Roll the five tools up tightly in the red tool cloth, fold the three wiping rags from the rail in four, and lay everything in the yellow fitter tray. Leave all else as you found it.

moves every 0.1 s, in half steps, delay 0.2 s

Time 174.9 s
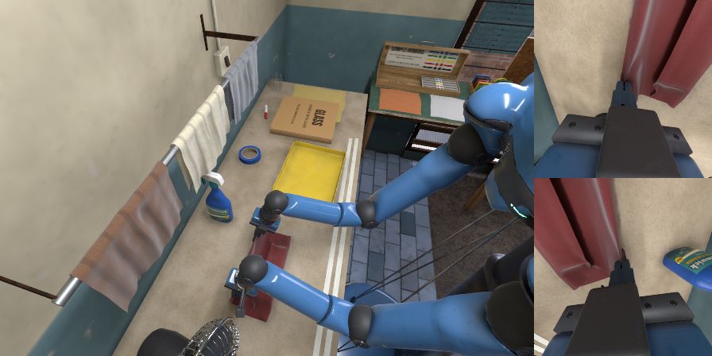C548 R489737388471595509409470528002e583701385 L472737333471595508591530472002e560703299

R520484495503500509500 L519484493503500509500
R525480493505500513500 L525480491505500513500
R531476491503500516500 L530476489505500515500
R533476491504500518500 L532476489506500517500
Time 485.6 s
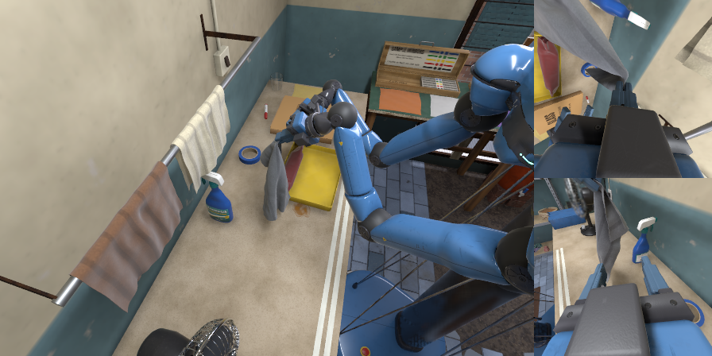C548 R525671458435531431425485564064e608689443 L508650422432563537433426501004e575674357

hold
hold
hold
hold
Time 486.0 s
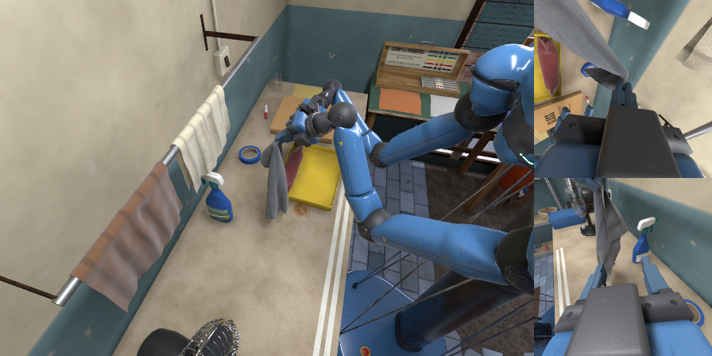C548 R525671458435531431425485564064e608689443 L508650422432563537433426501004e575674357

hold
hold
hold
hold
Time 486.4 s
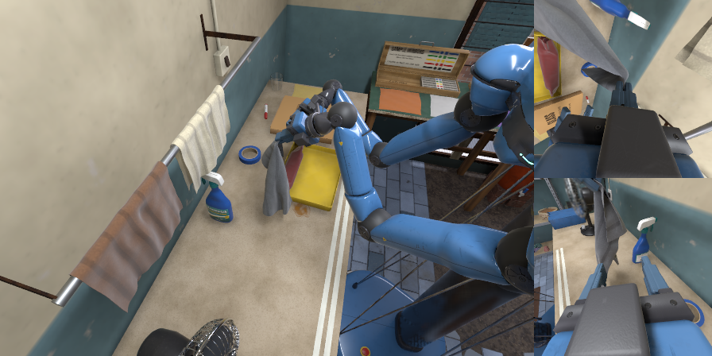C548 R525671458435531431425485564064e608689443 L508650422432563537433426501004e575674357

hold
hold
hold
hold
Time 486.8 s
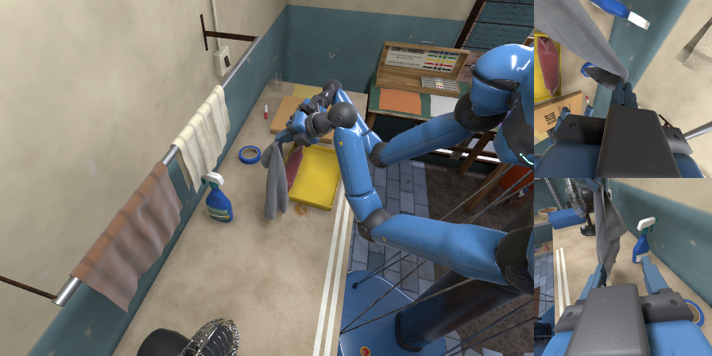C548 R525671458435531431425485564064e608689443 L508650422432563537433426501004e575674357

hold
hold
hold
hold
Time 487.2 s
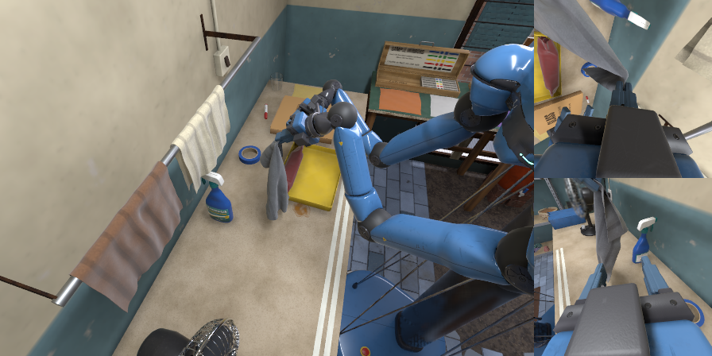C548 R525671458435531431425485564064e608689443 L508650422432563537433426501004e575674357

hold
hold
hold
hold
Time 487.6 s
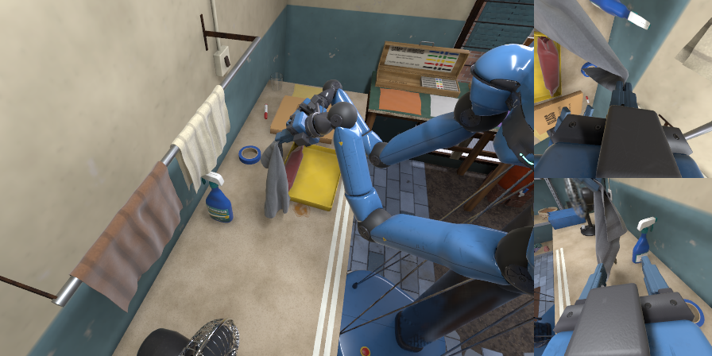C548 R525671458435531431425485564064e608689443 L508650422432563537433426501004e575674357

hold
hold
hold
hold
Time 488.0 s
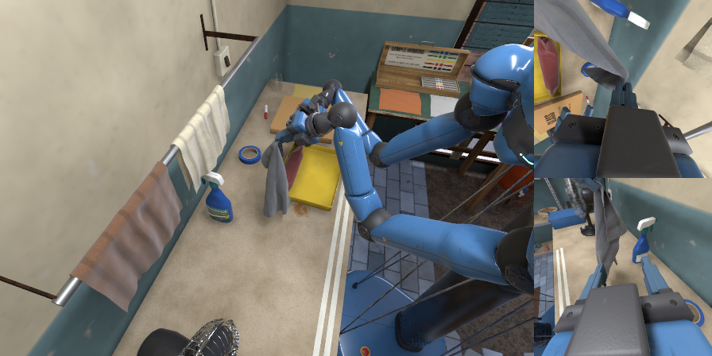C548 R525671458435531431425485564064e608689443 L508650422432563537433426501004e575674357

hold
hold
hold
hold
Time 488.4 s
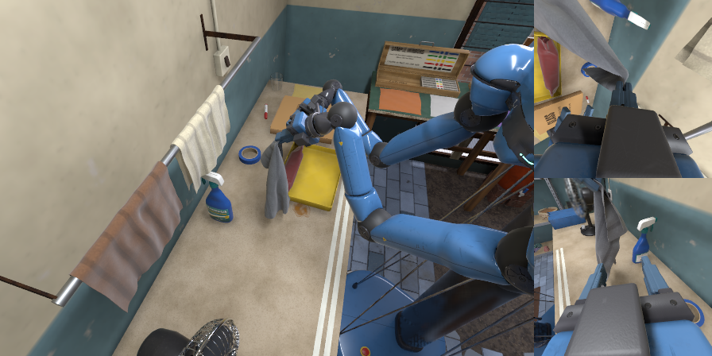C548 R525671458435531431425485564064e608689443 L508650422432563537433426501004e575674357

hold
hold
hold
hold
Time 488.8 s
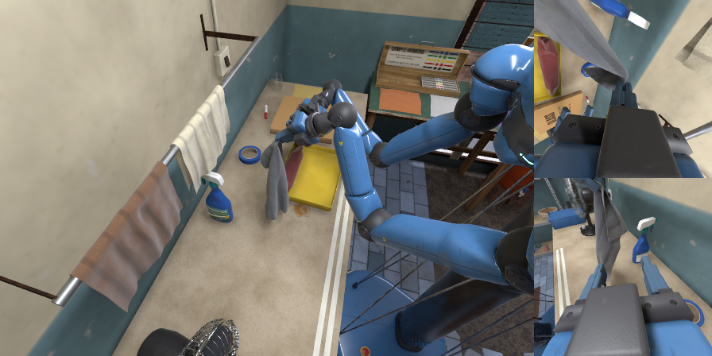C548 R525671458435531431425485564064e608689443 L508650422432563537433426501004e575674357

hold
hold
hold
hold
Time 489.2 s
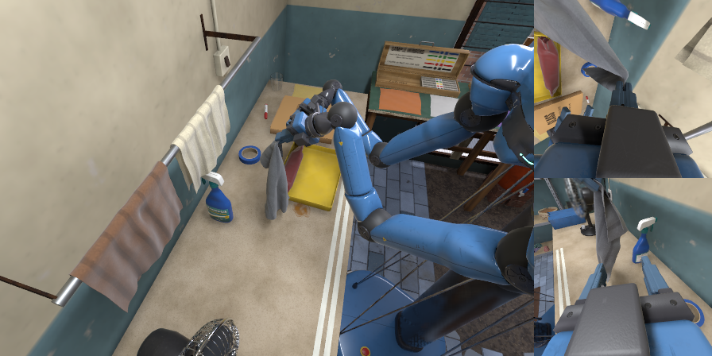C548 R525671458435531431425485564064e608689443 L508650422432563537433426501004e575674357

hold
hold
hold
hold
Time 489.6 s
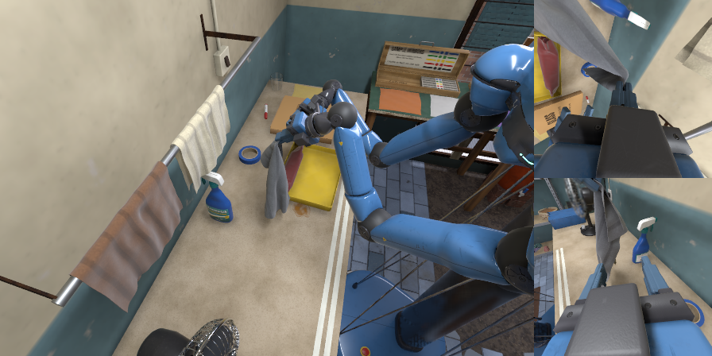C548 R525671458435531431425485564064e608689443 L508650422432563537433426501004e575674357

hold
hold
hold
hold
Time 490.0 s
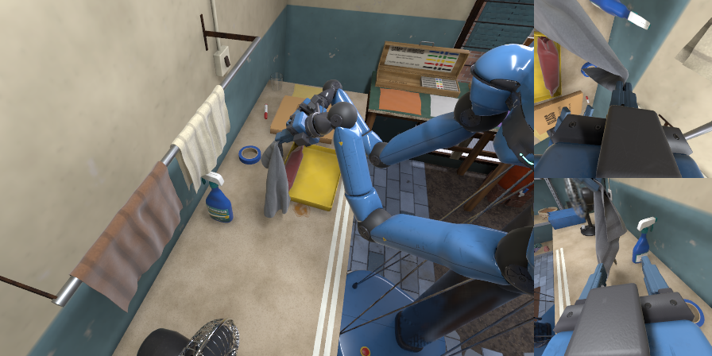C548 R525671458435531431425485564064e608689443 L508650422432563537433426501004e575674357

hold
R501498497499502498500 L500498500504500499500
R502498495497504497500 L500498500506500498500
R504496492497506497500 L499500498509500495500
R505494490499510496500 L499500498514500491500
R506492485498514494500 L497498497518500490500
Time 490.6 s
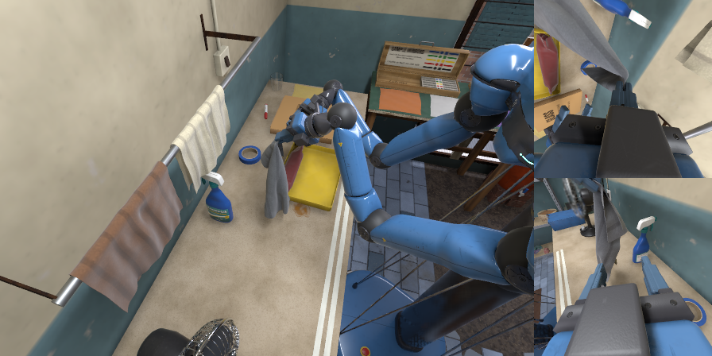C548 R525670457433531432426487567064e609690441 L508650422433563540431428498004e575674356

R507492483495516493500 L495498498521500488500
R507490483495516491500 L495500498523502486500
R507490483495518491497 L495500498524502485500
R506488481495520493500 L495500498528500484500
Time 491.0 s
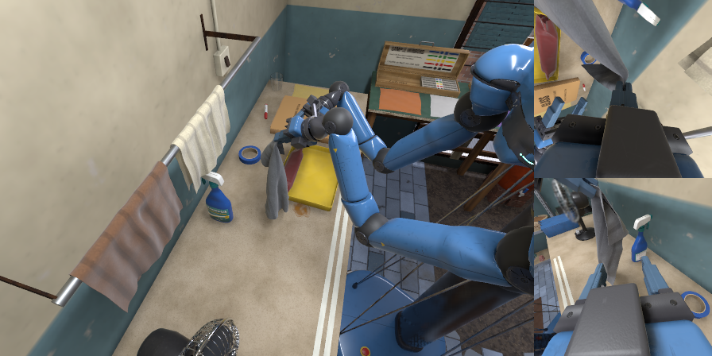C548 R527669453428533440434493575064e612693437 L507650422439562550424436488004e572676353

R506488481497520492500 L493500498528500484500
R504488482497520492500 L493498498528500484500
R502488480498520494500 L495498498528502484500
R502490480499520496500 L495498498528502484500
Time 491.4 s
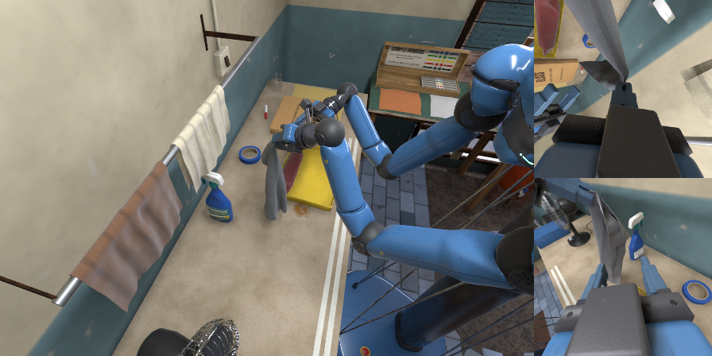C548 R528666449421536451447499585061e615695432 L505650422447557563417449475004e570678347

R500490483499518498500 L495500498526500484500
R497490484499518498497 L495500498524500485500
R493488486501518497500 L496498499523502486500
R490488482504520499500 L497500499519502489500
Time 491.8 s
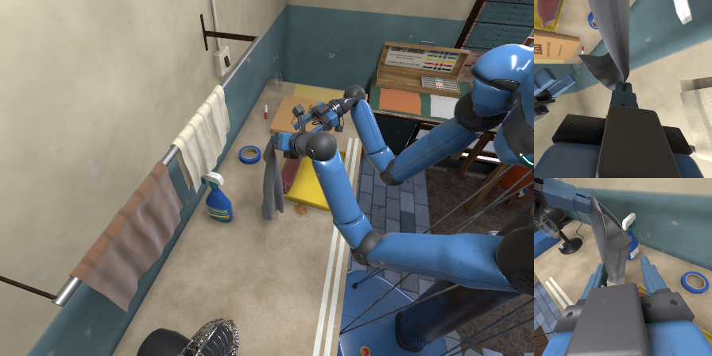C548 R527664446415538463460500592061e617698427 L504649421454549574412466467004e568681342

R489488481504522499496 L497500499514500491500
R489486481505522496500 L497498499511500494500
R489486481505520496500 L497500499508500497500
R487486481506520498500
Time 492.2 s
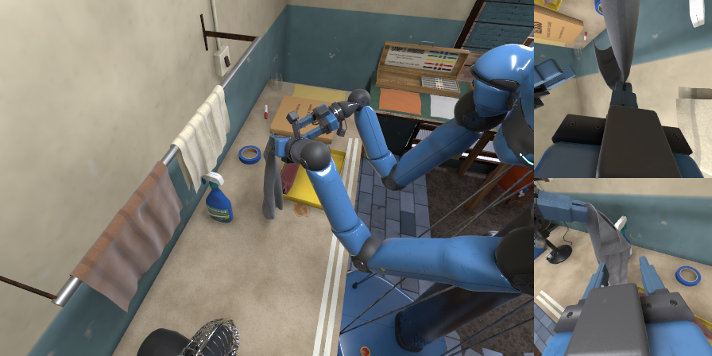C548 R525661442411541478475498597057e617699422 L503649421457543579410476464004e568683338

R488488483506520498500
R488488485503516497500
R492490488503512497497
R493494492504510499500
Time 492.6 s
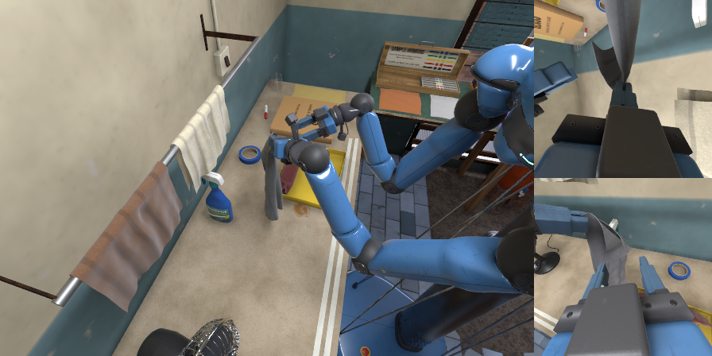C548 R522659438410543492489495599057e615699419 L503650421458542580410477464004e568683338

R496496495502506499500
R499496496
R499498498500502500500
hold
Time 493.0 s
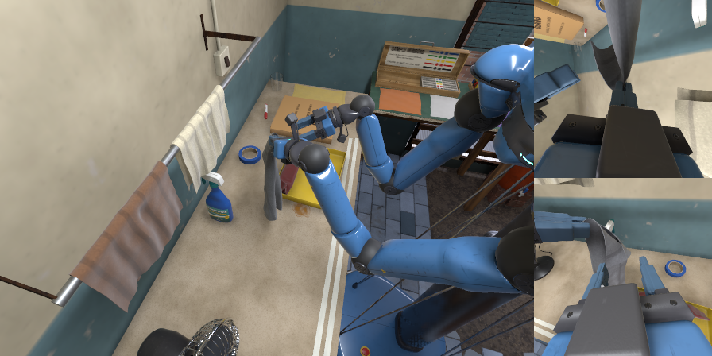C548 R521657436410544497494494600055e613698418 L503650421458542580410477464004e568683338

hold
hold
hold
hold
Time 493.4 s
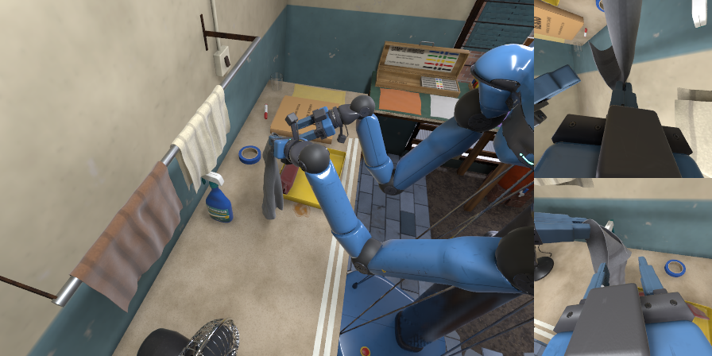C548 R521657436410544498495494600054e613698417 L503650421458542580410477464004e568683338

hold
hold
hold
hold
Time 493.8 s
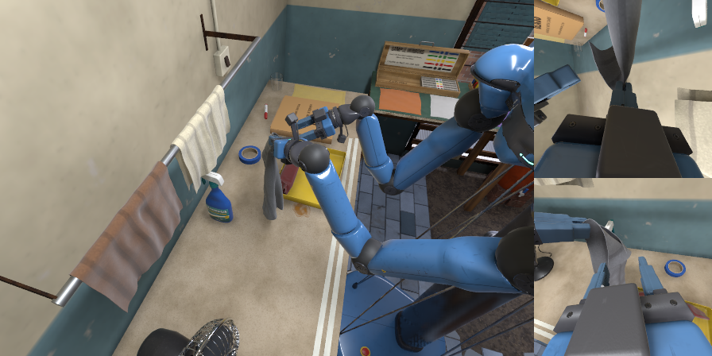C548 R521658436410544498495494600054e613698417 L503650421458542580410477464004e568683338

hold
hold
hold
hold
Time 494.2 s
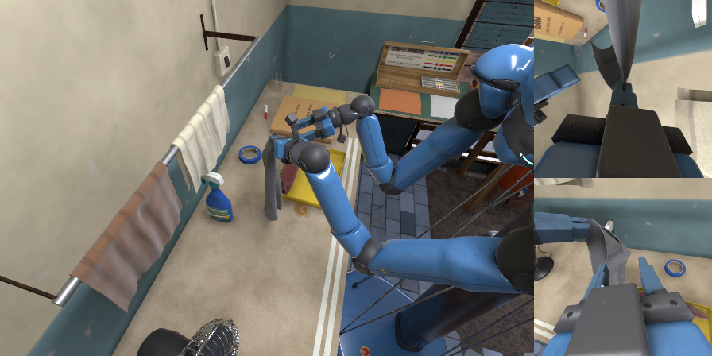C548 R521658436410544498495494600054e613698417 L503650421458542580410477464004e568683338

hold
hold
hold
hold
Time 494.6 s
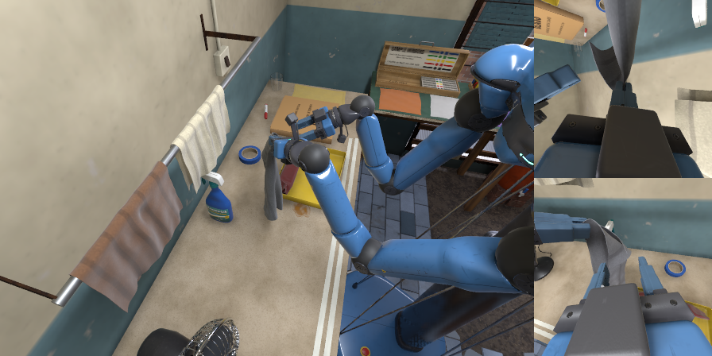C548 R521658436410544498495494600054e613698417 L503650421458542580410477464004e568683338

hold
hold
hold
R494502500506502504492
R485504499513504506484
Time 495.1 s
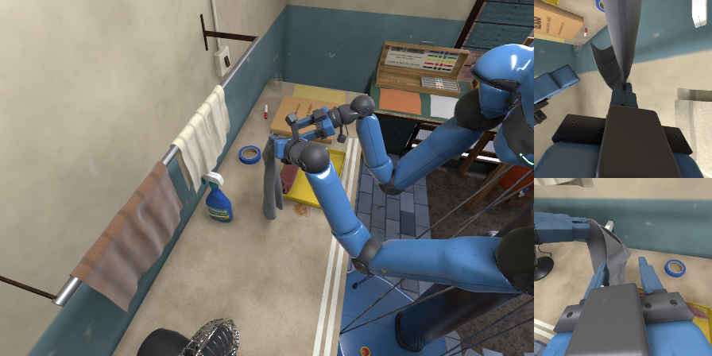C548 R521658436410544498495494600054e613698417 L503650421458542580410477464004e568683338

R483506500515504507500
R483506500516506509476
R485506499516506509500
R485504499513506508468
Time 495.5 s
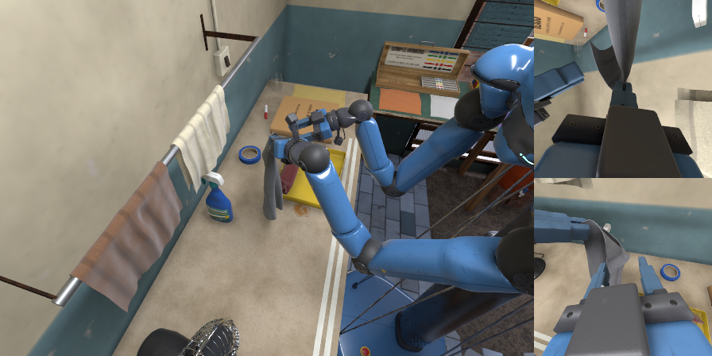C548 R518659437408539504498484599054e616700414 L503650421458542580410477464004e568683338

R483506500513506508500
R483506500513504508500
R481506500510502505500
R475508502
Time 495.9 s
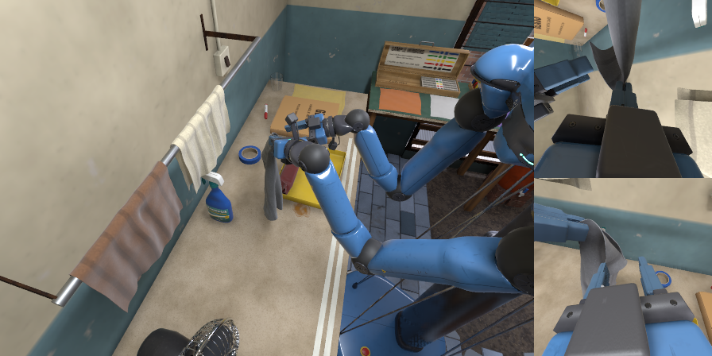C548 R514660436406533512504474596042e619701411 L503650421458542580410477464004e568683338

R472508504
R473508503
R474508505
R474508505
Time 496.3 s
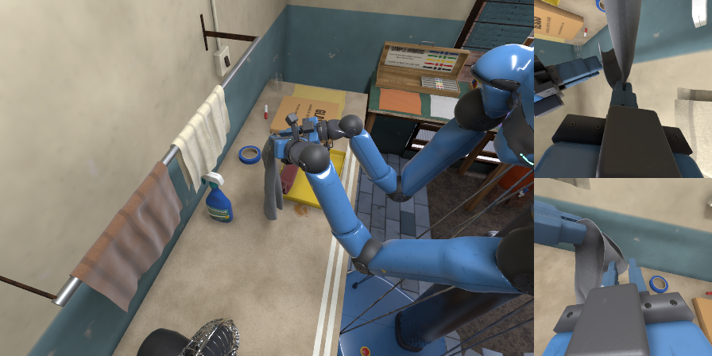C548 R508662437406531514505471596022e617700411 L503650421458542580410477464004e568683338

R473508503 L502498499
R475506502
R485504501
hold
